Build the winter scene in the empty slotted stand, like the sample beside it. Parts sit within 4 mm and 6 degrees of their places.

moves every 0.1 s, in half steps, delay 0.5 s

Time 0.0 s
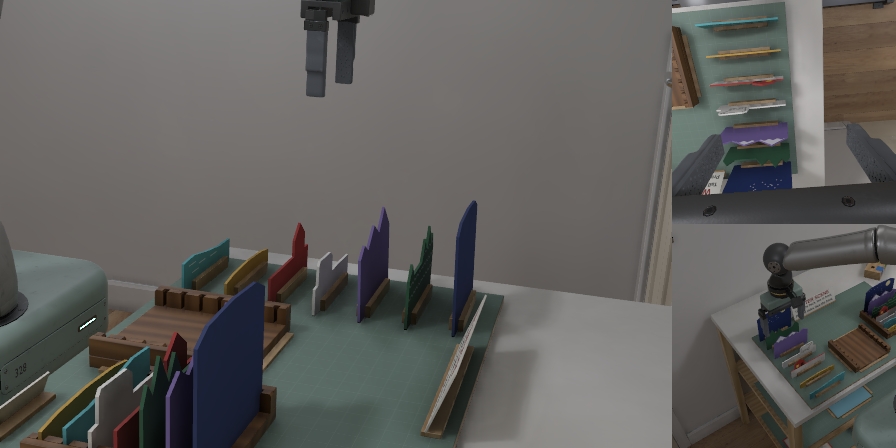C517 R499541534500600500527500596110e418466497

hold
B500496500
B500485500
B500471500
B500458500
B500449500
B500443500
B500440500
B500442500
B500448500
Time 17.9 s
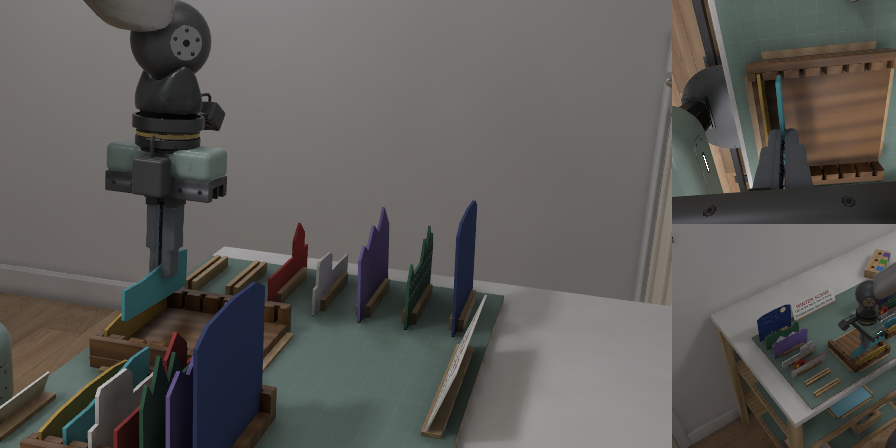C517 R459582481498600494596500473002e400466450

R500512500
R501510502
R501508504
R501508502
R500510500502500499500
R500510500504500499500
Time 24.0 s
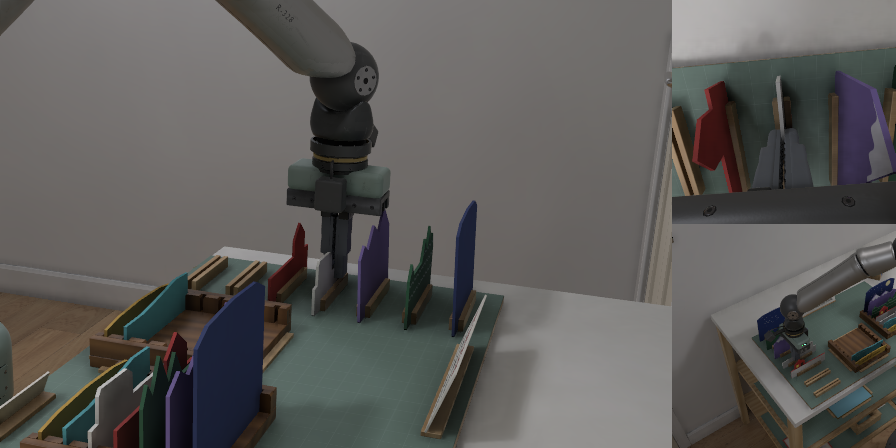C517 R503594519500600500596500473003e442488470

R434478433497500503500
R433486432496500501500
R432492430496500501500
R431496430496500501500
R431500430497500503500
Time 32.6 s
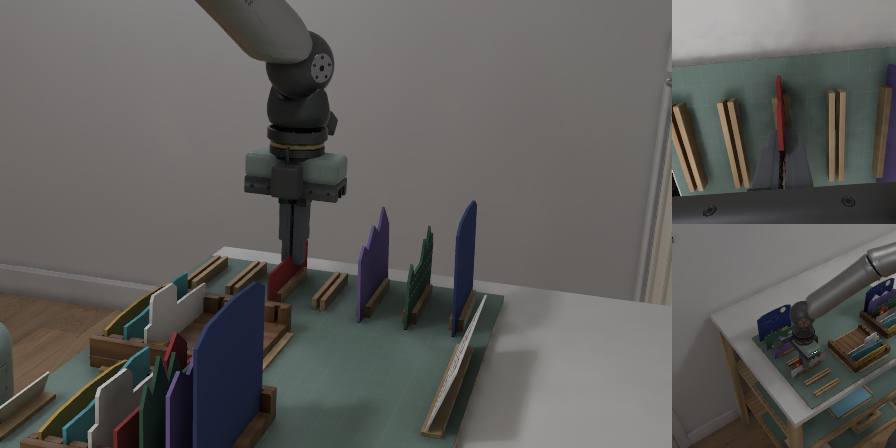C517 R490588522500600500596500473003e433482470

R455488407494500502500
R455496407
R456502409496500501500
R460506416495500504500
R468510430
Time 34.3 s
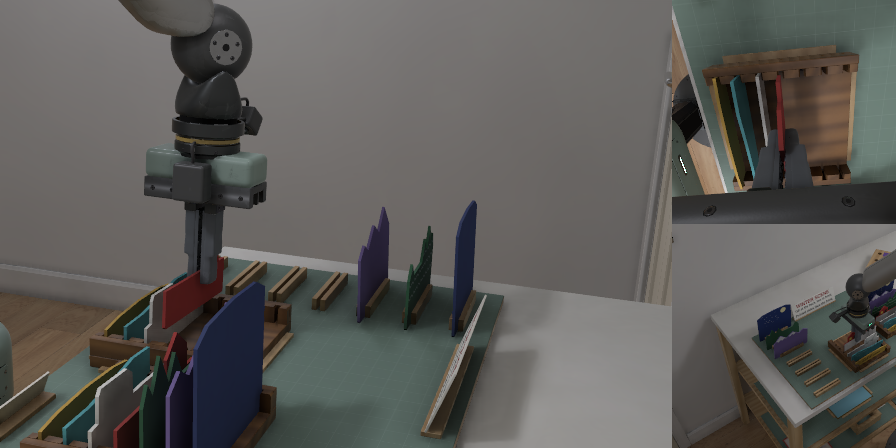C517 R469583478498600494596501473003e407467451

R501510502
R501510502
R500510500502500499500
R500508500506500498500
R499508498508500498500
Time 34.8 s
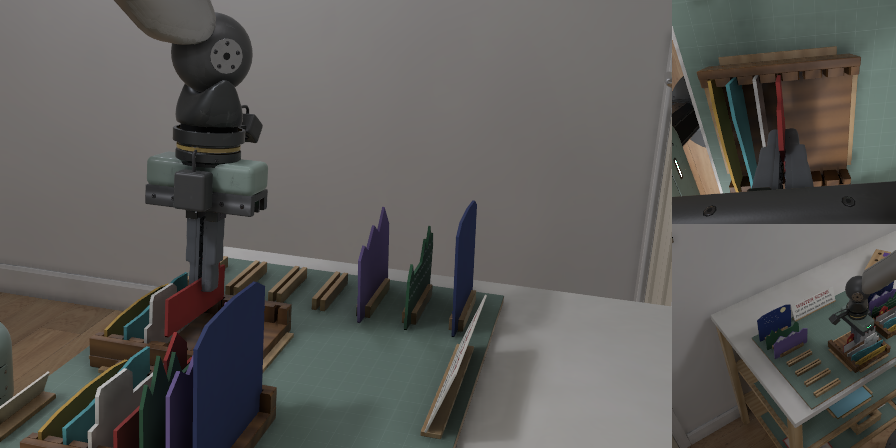C517 R469585478498600494596500473003e409468452

R499508498506500498500
R499510498504500499500
R500508500504500499500
R500506500
hold
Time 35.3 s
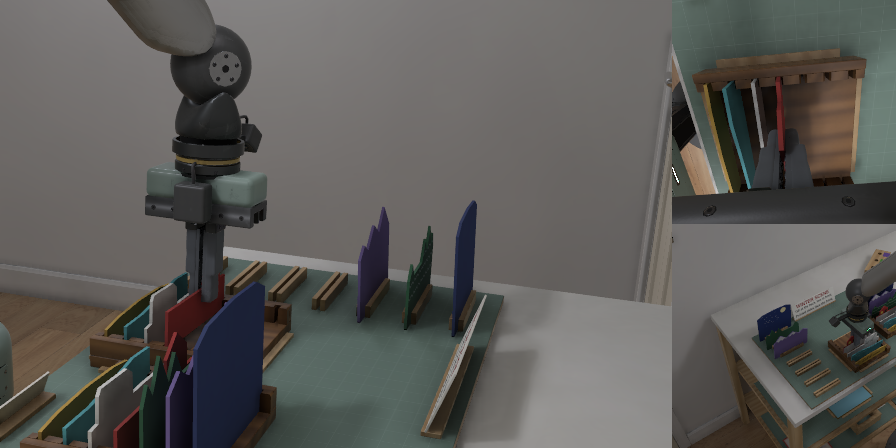C517 R469588478499600497596500473003e410468452

hold
hold
R500502500500500500510
hold
hold
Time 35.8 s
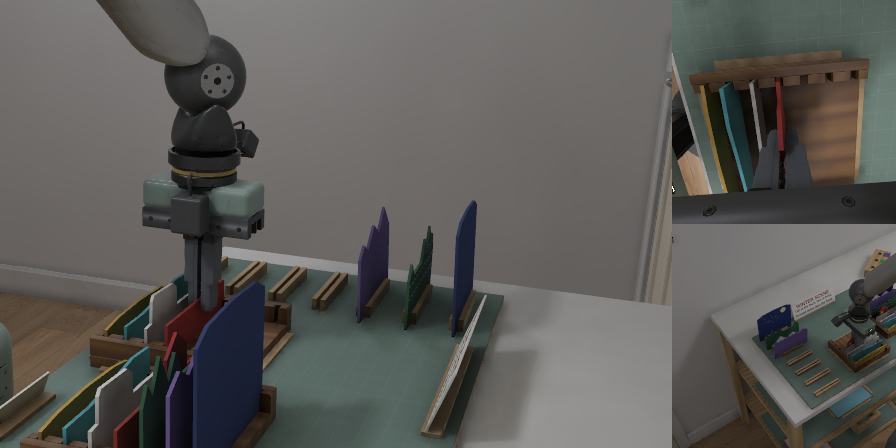C517 R469590478500600500596500473003e410468451

hold
R499498498
R500484500
R500468500
R500446500
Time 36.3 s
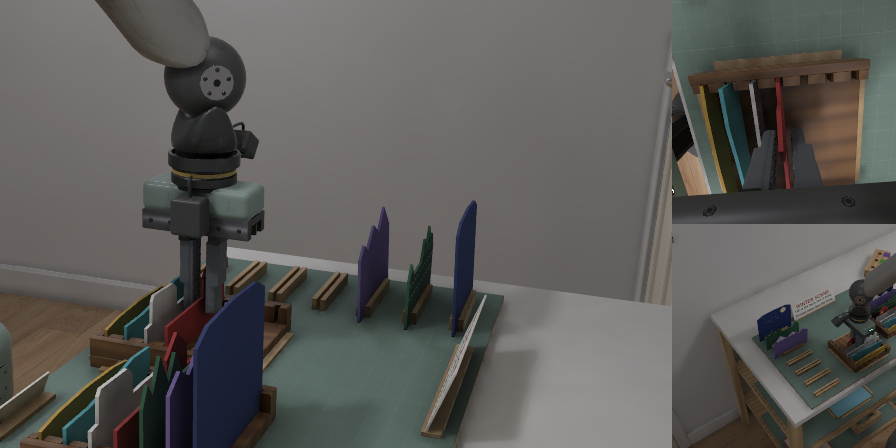C517 R469590478500600500596500473013e410468451

R502432501
R513436509
R530450517500500500512
R554466530
R574476542
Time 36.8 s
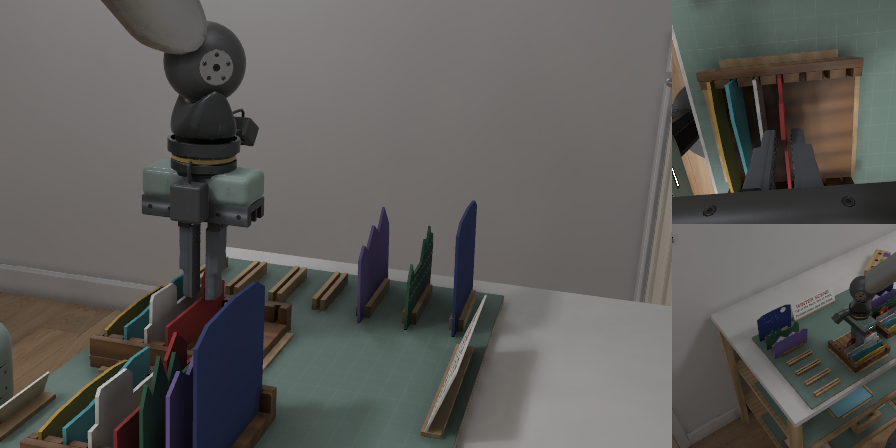C517 R469583478500600500596500473013e405467450

R586488549
R587494550
R587500550e583534520
R587504550
R587506550
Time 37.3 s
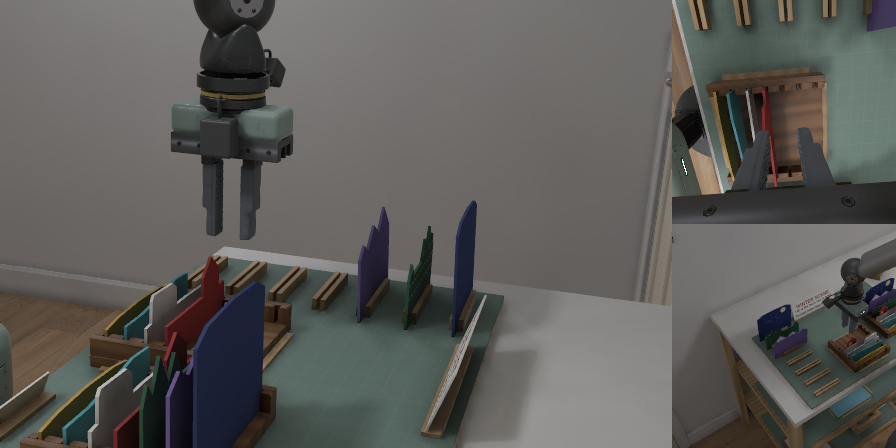C517 R480570484500600500596500473025e409467451

R585508551
R586512549
R586514549
R577514545
R562516537
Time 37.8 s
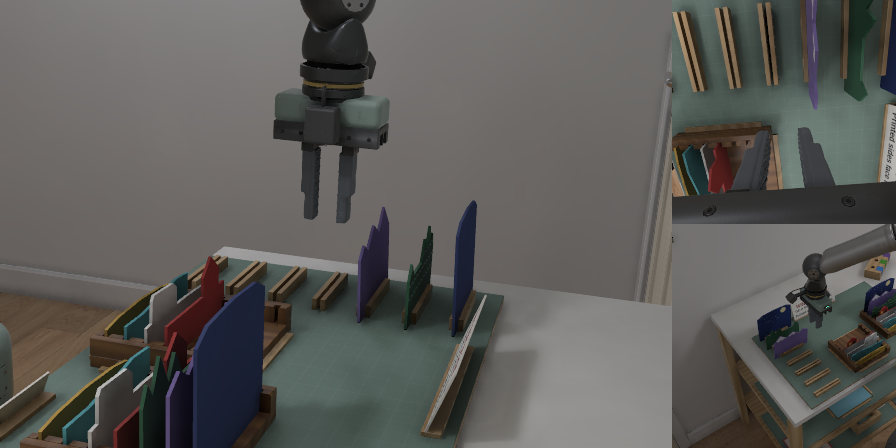C517 R504570498500600500596500473025e431477458

R539518522
R518520512
R505512503
hold
R500500500
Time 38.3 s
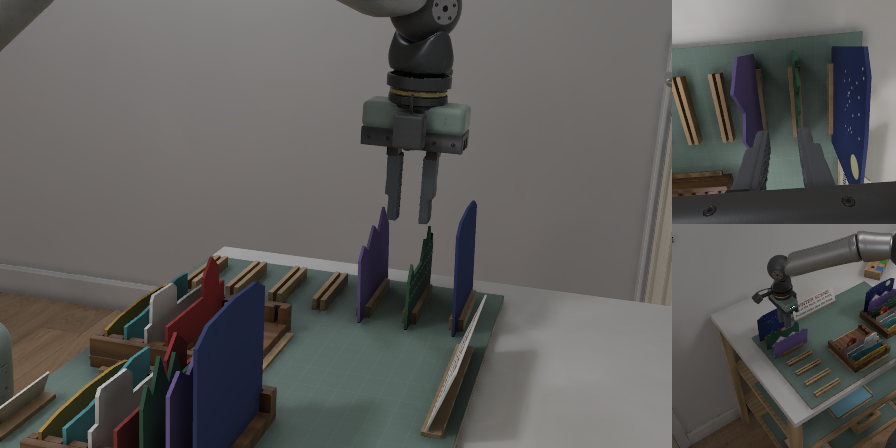C517 R526574510500600500596500473025e449494467

R500500500
hold
R500508500
R498520501
R498534501
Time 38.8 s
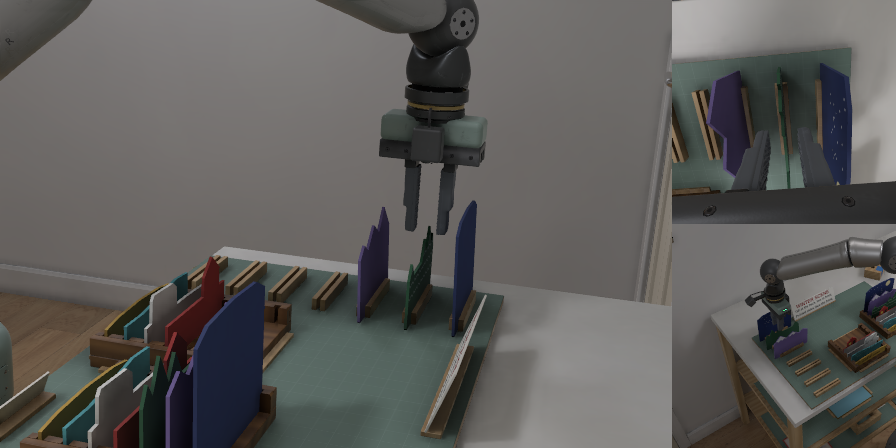C517 R528577512500600500596500473025e451496469

R498542501
R500536500
R500522500500502500490
R500512500
R500508500
R500506500
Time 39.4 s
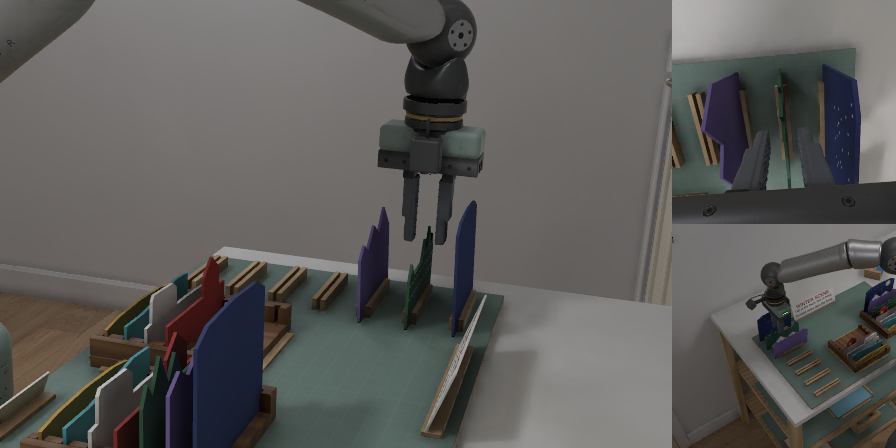C517 R528583512500600500596500473025e452498469

R500502500
hold
R500500500500500500486
R500500500
hold
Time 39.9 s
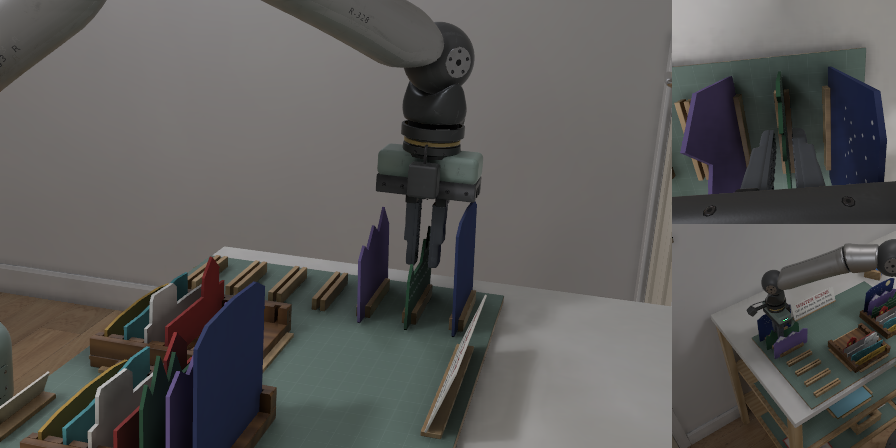C517 R528587512500600500596500473015e453499470

hold
hold
hold
R500482500
R500462500
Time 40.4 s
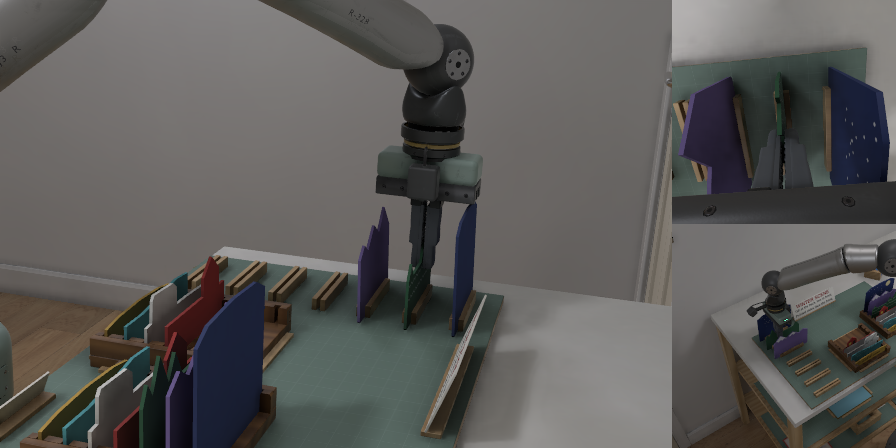C517 R528587512500600500596500473003e453499470

R500436500500498500500
R498422499500496500500
R490418493500486500500
R484426486500474500500e480472474
R476438480500460500500
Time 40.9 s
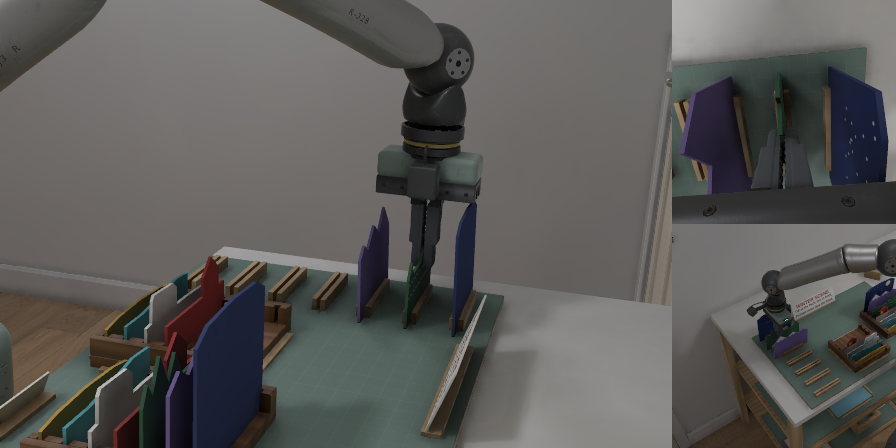C517 R528585512500600500596500473003e452498470

R468448474498448501500
R463458471498440501500
R460468468498436501500
R457476466498434501500
R457482466498432501500
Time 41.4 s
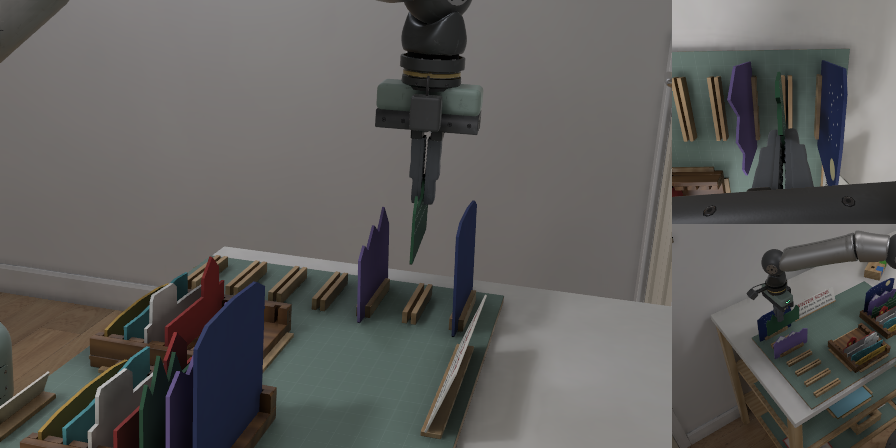C517 R525565510500600500599500487003e446490464

R459488466498430501500
R457492464498430501500
R457496464498430501500
R457498466499430498500
R458502468499430498500
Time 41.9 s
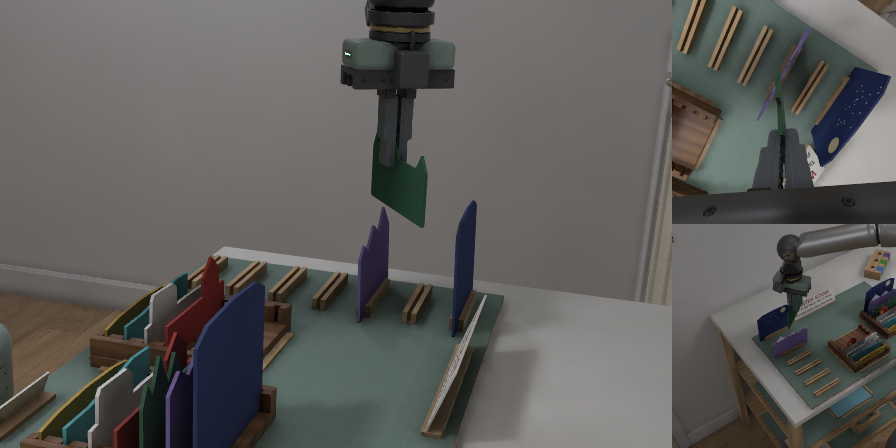C517 R513555500501600499586499551003e436480456

R457504466500430500500
R457508466500430500500
R457508466499430498500
R457510466499430498500
R457514466500430500500
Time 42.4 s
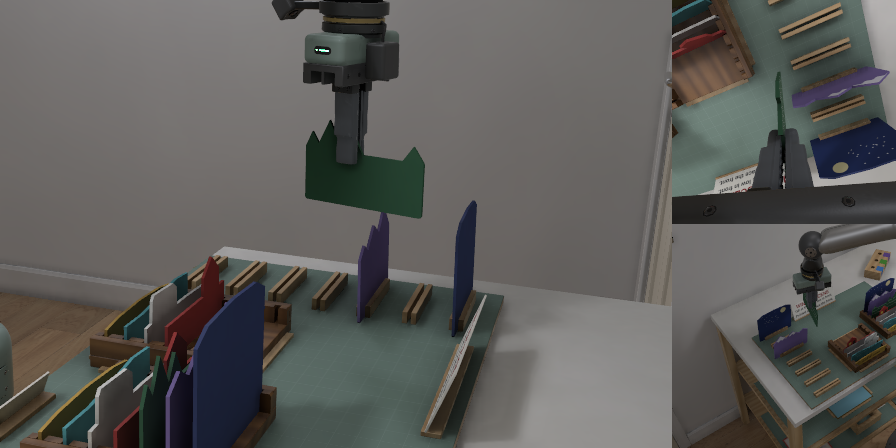C517 R501554491503600499536500593003e423473448

R457518466500432500500
R458520468499432498500
R458522468499432498500
R457526466500432500500
R458532468500432500500
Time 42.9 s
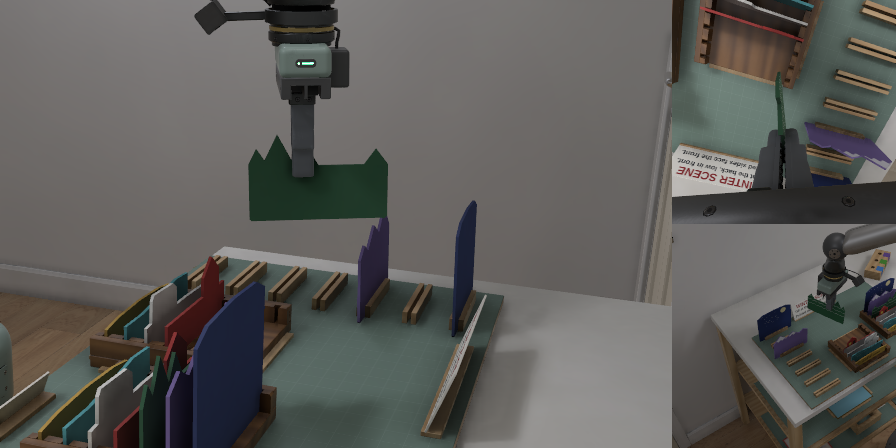C517 R491556482504600502477500597003e410468444

R460538470502436499500
R465546472502444499500
R473550477500454500500
R482546488500472500500
R493538496500488500500
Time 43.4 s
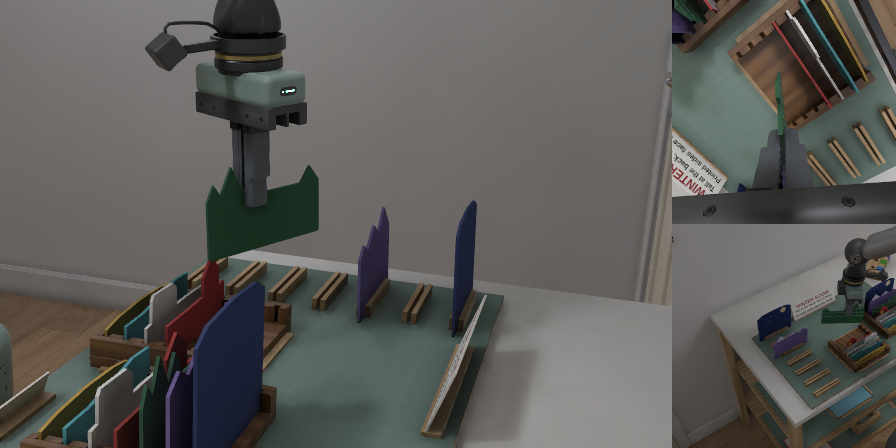C517 R478564472503600505419500558003e399465445

R499522498
R500508500
hold
hold
hold
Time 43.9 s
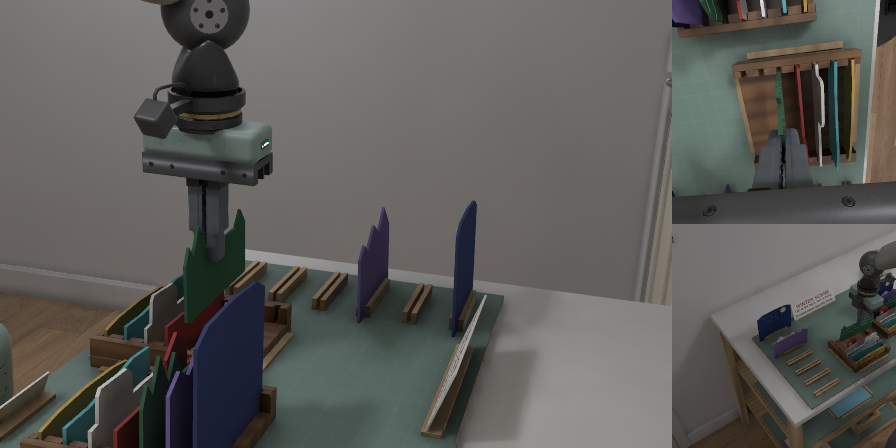C517 R472576468501600507404500527003e399465444

R501502502
R503508503
R503510503
R502510501
R500510500
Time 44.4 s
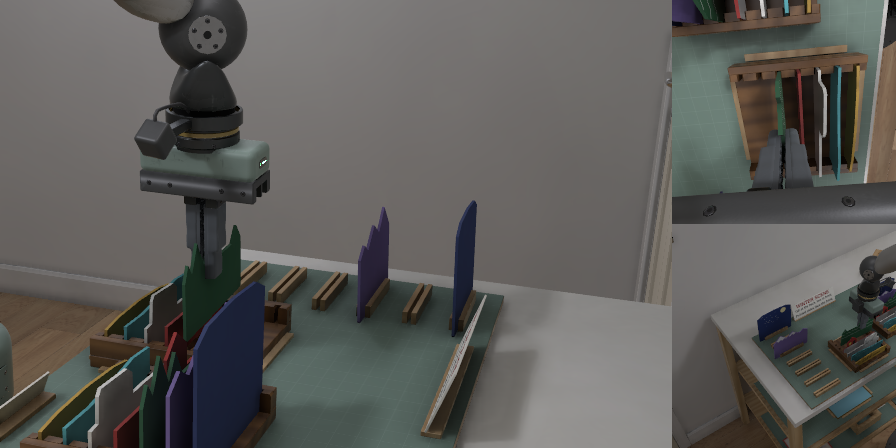C517 R471577468502600506404500527003e400465443

R499510498
R499510498
R499510498
R500510500498500501500
R501508502494500502500
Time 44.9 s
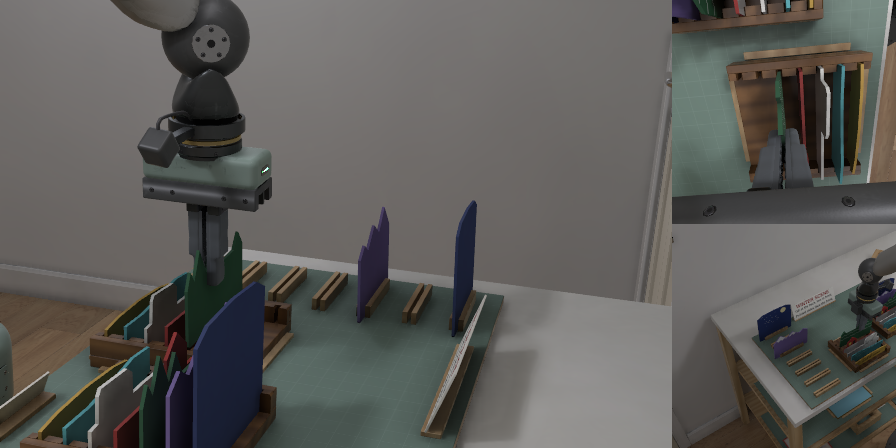C517 R472580468502600506404500527003e403466443

R503510503492500502500
R503510503495500504500
R502508501495500504500
R501508502e514502492
R501506502498500501500
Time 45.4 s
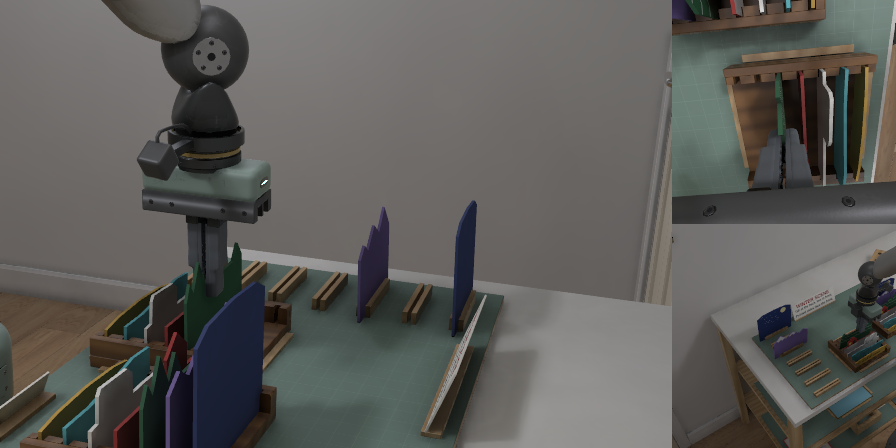C517 R472582468501600504404500527003e405466442

R500504500
hold
hold
R500500500
hold
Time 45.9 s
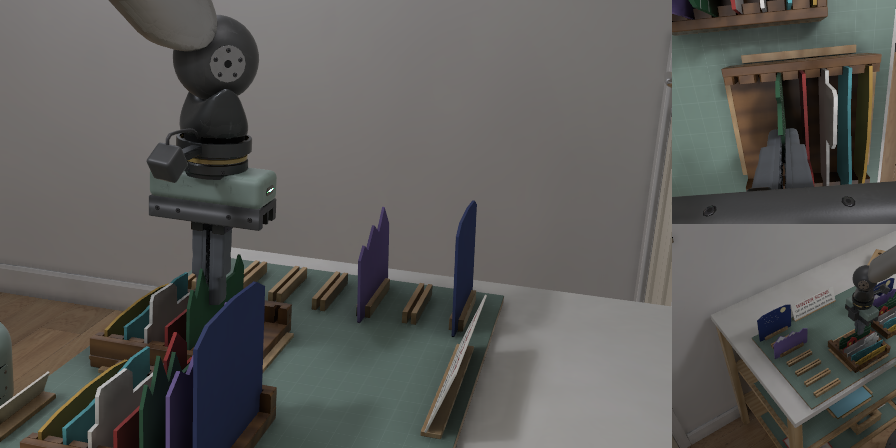C517 R472584469499600501404499527003e409467441

hold
hold
R500500500500500500510
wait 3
R500498500
R500486500
R500470500
R500450500
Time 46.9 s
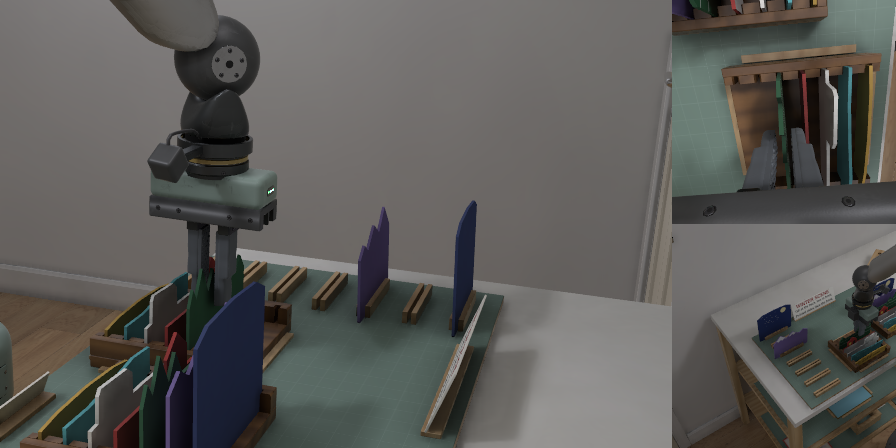C517 R472584469499600501404499527013e409467441

R503436503
R514442515
R531456531500500500512
R551470548
R565480561
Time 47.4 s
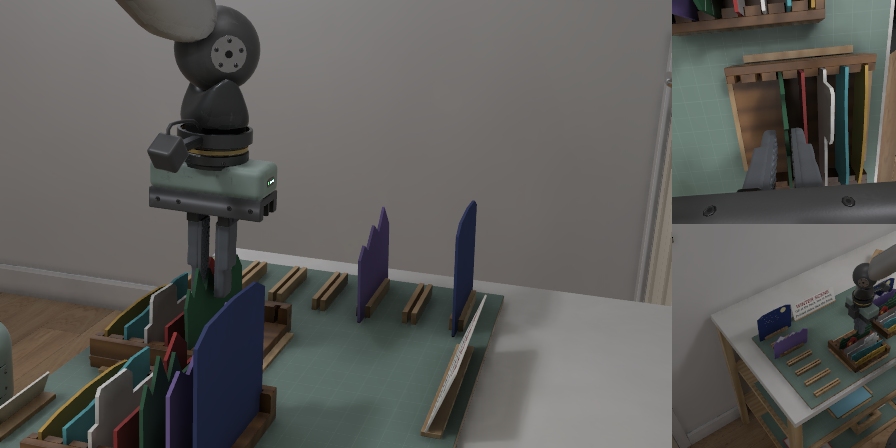C517 R472578469499600500404499527013e404466442

R571492567
R571498567499500498500
R571504567
R571508567
R571512567
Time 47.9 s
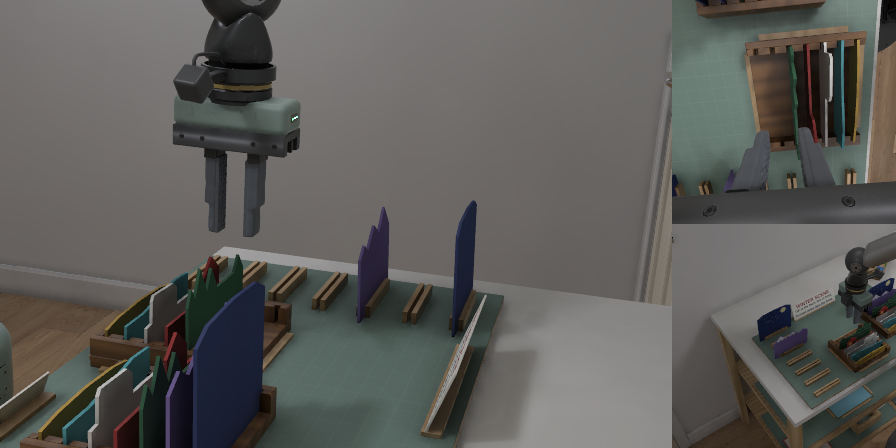C517 R481567477499600500404499527025e411468442

R568514566
R560516558499500498500
R550516546
R531518529
R511520511
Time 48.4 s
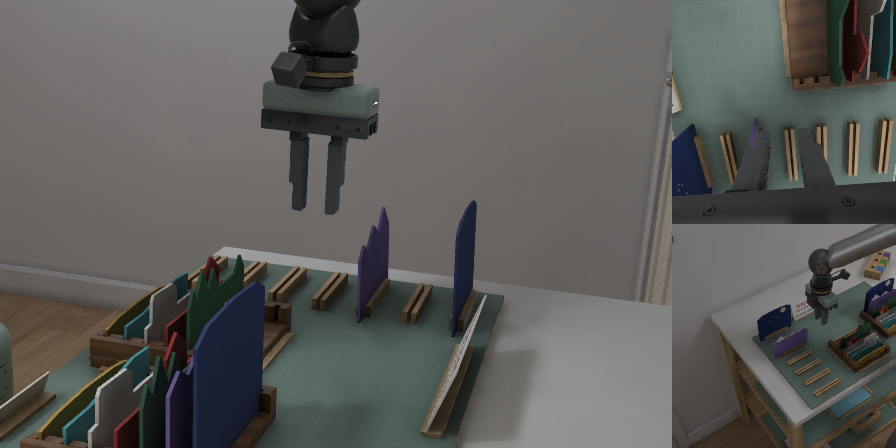C517 R502568497499600500404499527025e435478446

R502512501
hold
R500502500
hold
R500502500
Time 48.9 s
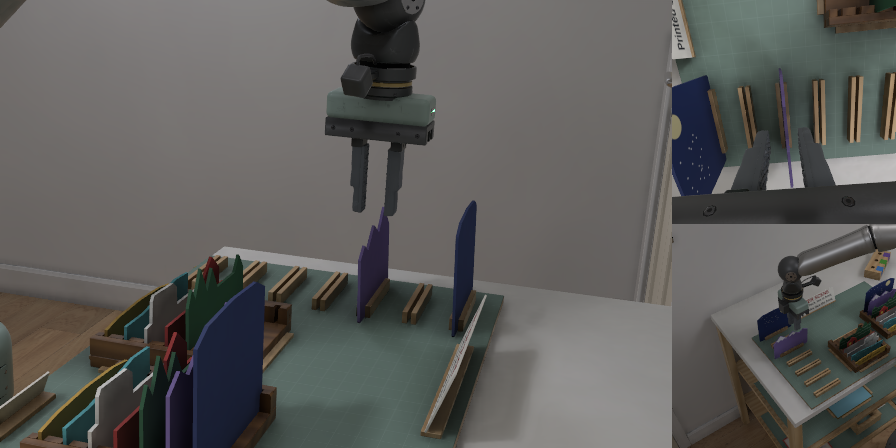C517 R513572508499600499404500527025e447488453

R499514498
R498530499
R498538501
R500538500500500500490
R500528500
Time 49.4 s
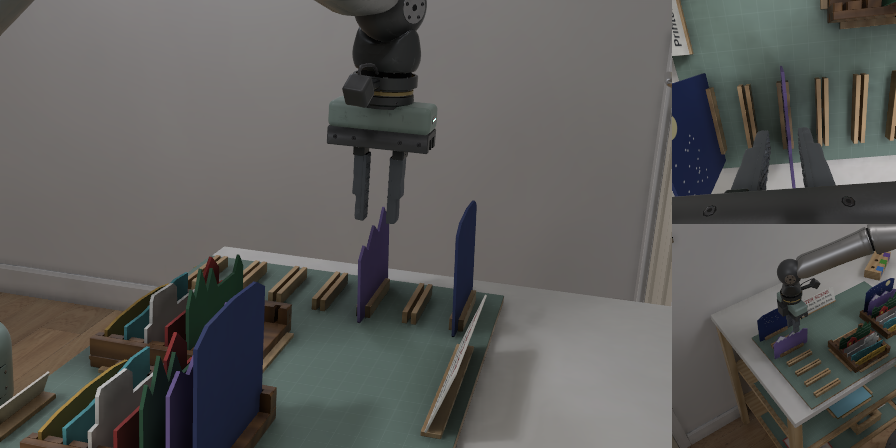C517 R513573508500600500404500527025e447488453

R500516500
hold
R500502500
R500500500500500500486
hold
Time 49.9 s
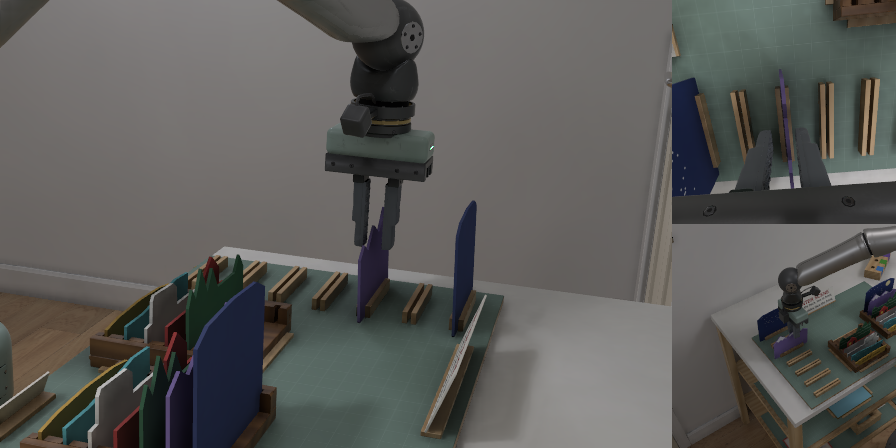C517 R513582508500600500404500527015e449490453

R500500500
hold
hold
hold
R500486500
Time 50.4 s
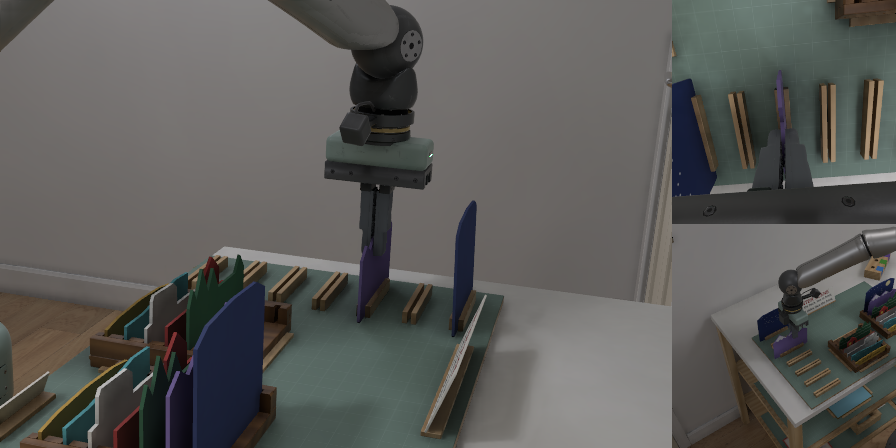C517 R513583508500600500404500527003e449490453

R498470499
R488462487502500499500
R475464472
R459468451502500499500
R445474437502500499500
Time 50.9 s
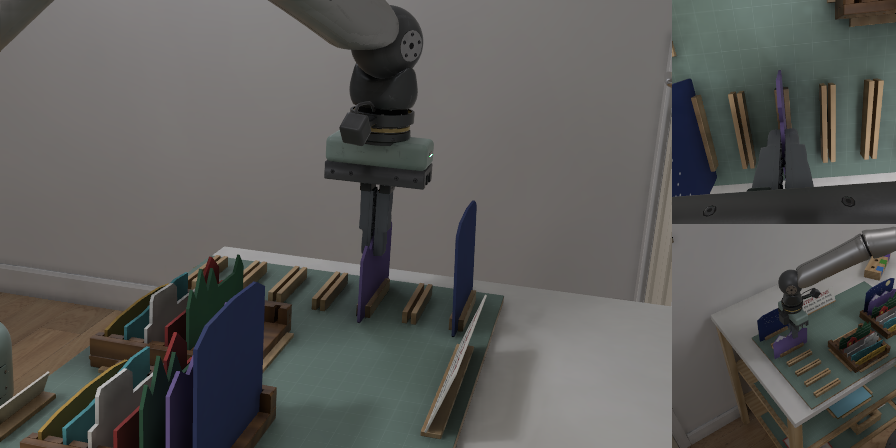C517 R513582508500600500404500527003e449490453

R436480429504500499500
R436484429
R436488427502500501500
R436492427504500501500
R436494427
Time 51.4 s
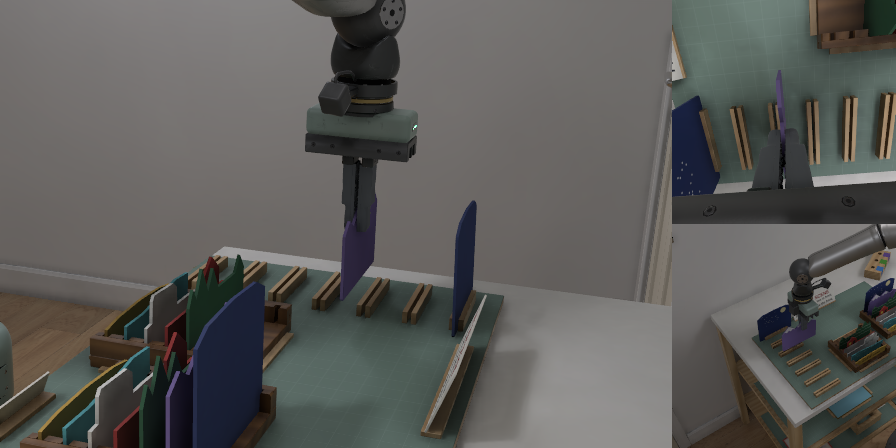C517 R505573498501600501404500527003e437480446

R438496428502500499500
R445500437502498499500
R454504448
R473512470
R488516487500500500500
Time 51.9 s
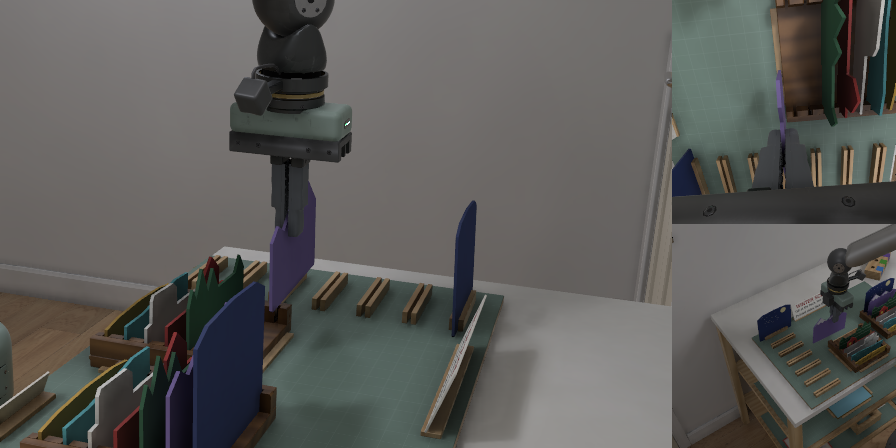C517 R485570476502600505404500527003e414469440

R499512496
R500504500
hold
hold
hold
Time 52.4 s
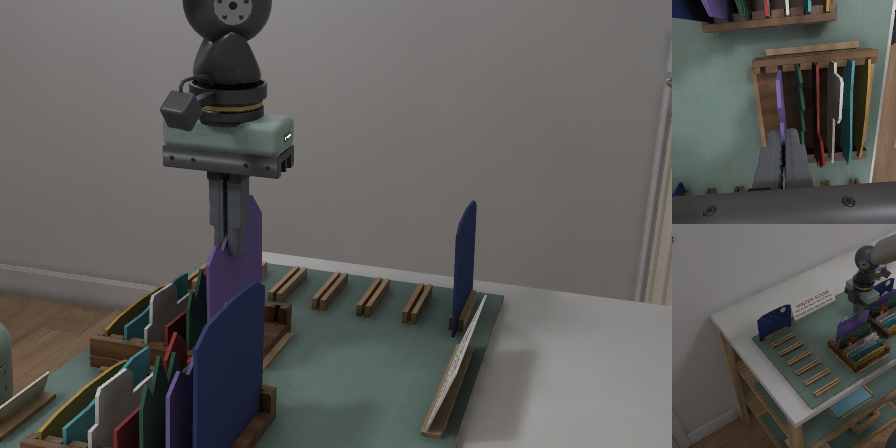C517 R477572466502600506404500526003e401466442

R502504501
R503508503
R502510501501500502500
R500512500
R500512500
R499510498
R499508496
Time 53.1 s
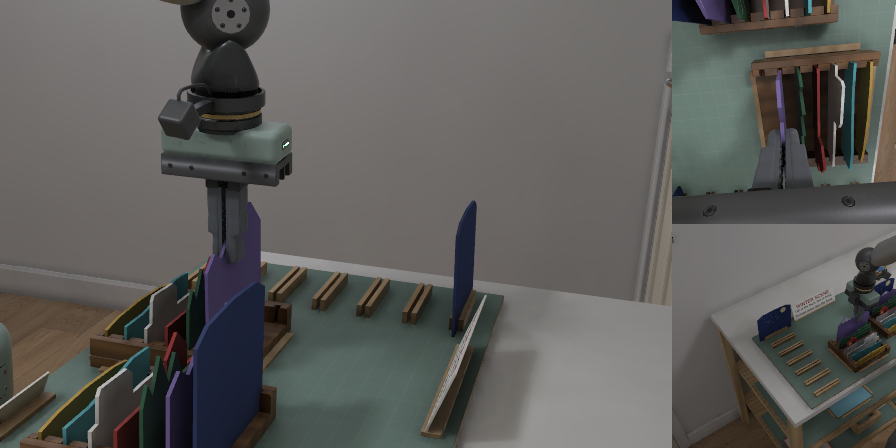C517 R477573466502600506404500527003e403466442

R499508498498500501500
R501510502496500501500
R501510504494500502500
R501510504494500502500
R503508503494500502500
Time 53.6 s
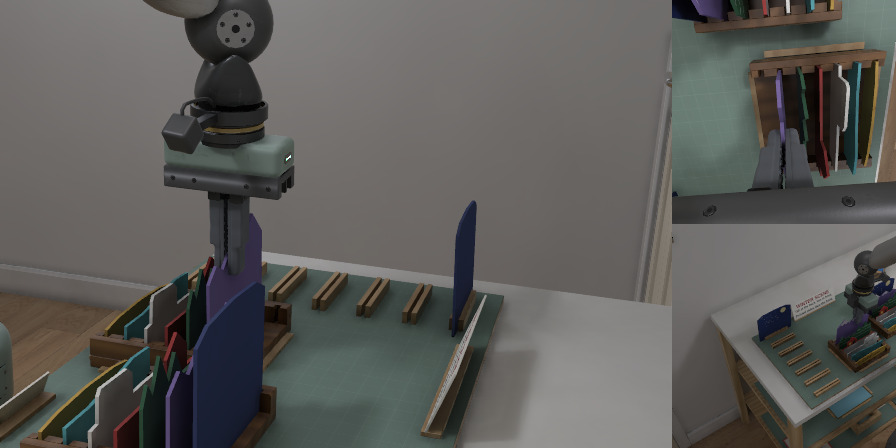C517 R477576466501600506404499527003e405466441

R503508503495500504500
R502508501
R501506502
hold
hold
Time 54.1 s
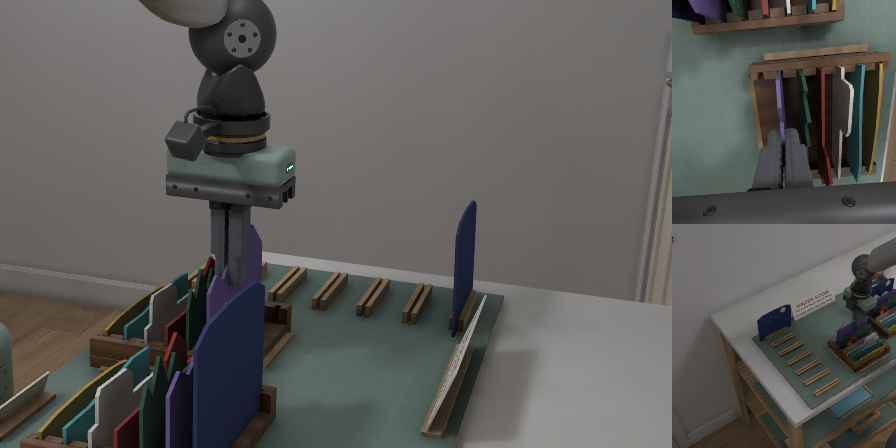C517 R477579467500600502404499527003e409467440

R500500500
hold
hold
hold
R500500500500500500510
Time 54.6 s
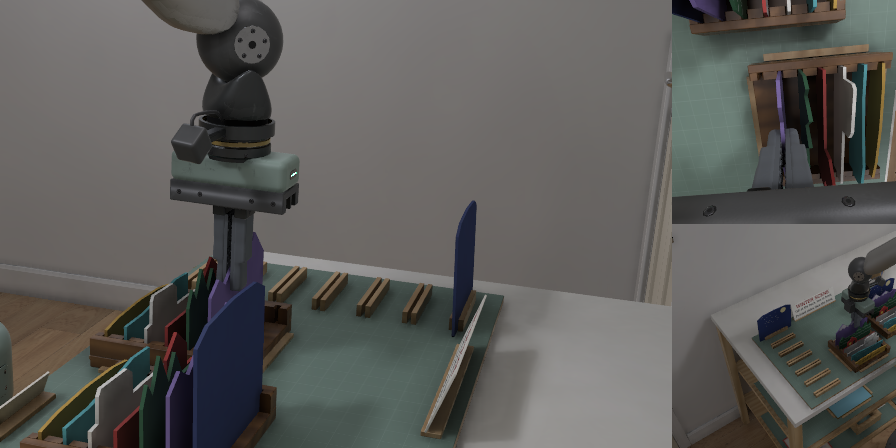C517 R478580467498600500404499527003e411468440

hold
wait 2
R500496500
R500482500
R501464502
R501444502
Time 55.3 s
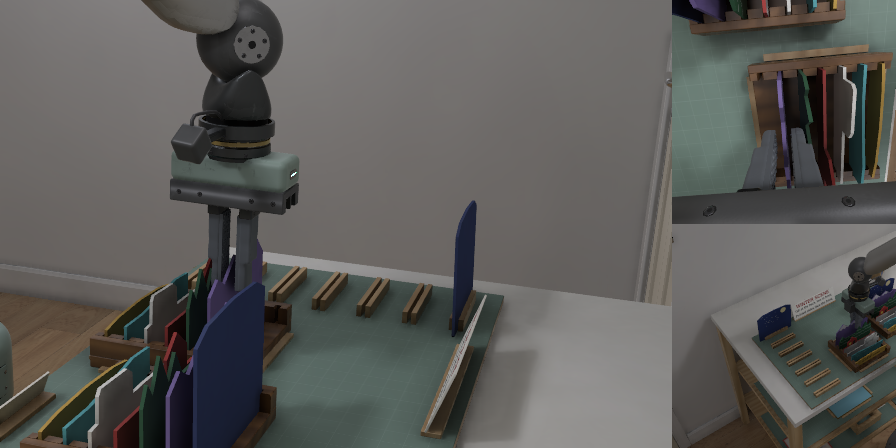C517 R477580467498600500404499527013e410468440

R507434502
R524442512
R544458523500500500511
R566470535
R579478544
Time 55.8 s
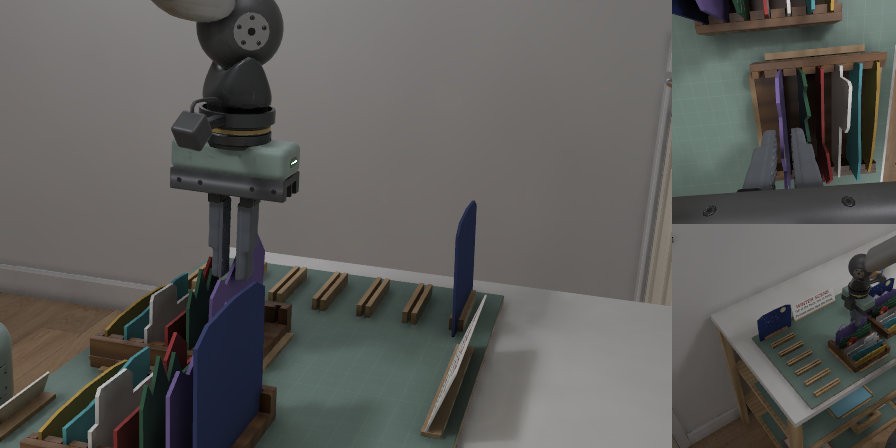C517 R478574467499600500404499527013e405466442

R586490549
R589494550
R591498549499500498500
R589502550
R586504549
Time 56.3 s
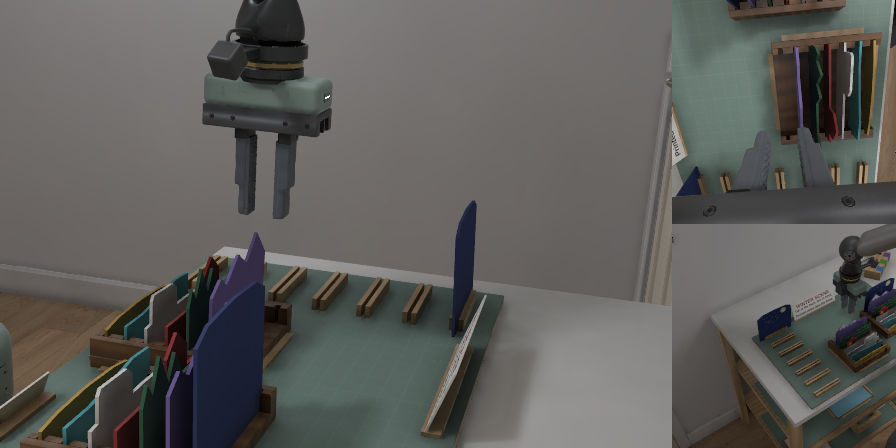C517 R491561475499600500404499527024e415469440

R588506548
R589508550
R584512547
R574512542
R559514531
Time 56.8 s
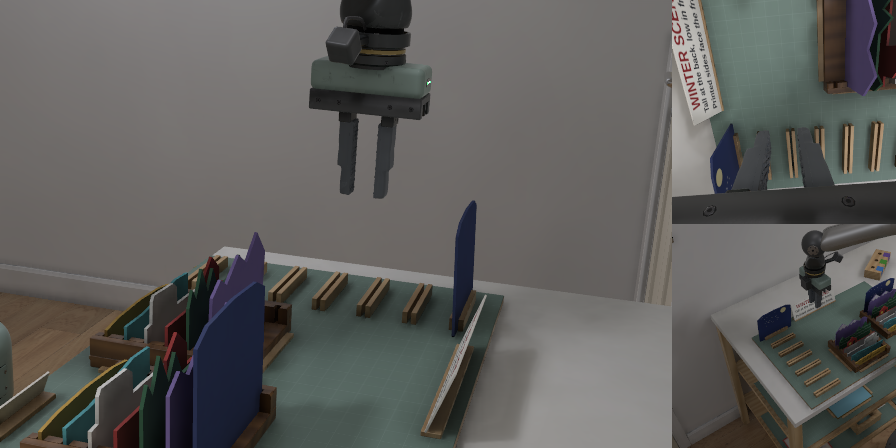C517 R513560487499600500404499527024e440482443

R534518517
R514518506501500498500
R505508503
hold
R500500500
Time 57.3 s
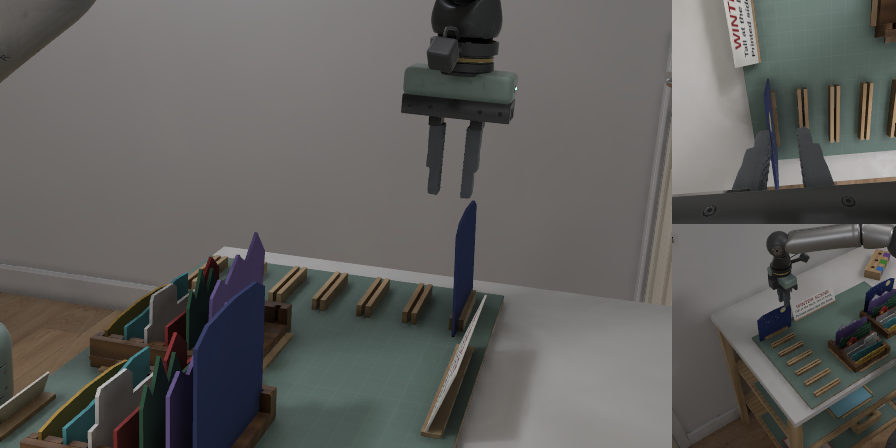C517 R537563500499600500404499527024e459501455

hold
R500504500
R498514501
R498524501
R498530501
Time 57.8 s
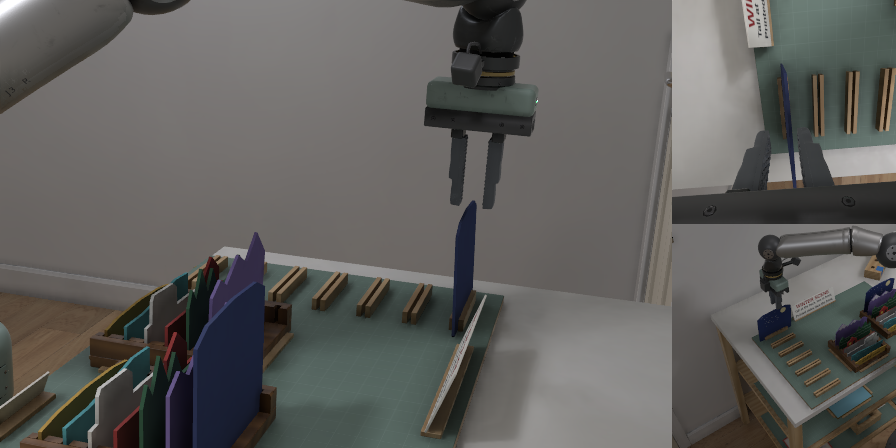C517 R539566501500600500404500527024e460503456

R500530500500500500490
R499522498
R499512498
R500504500
hold
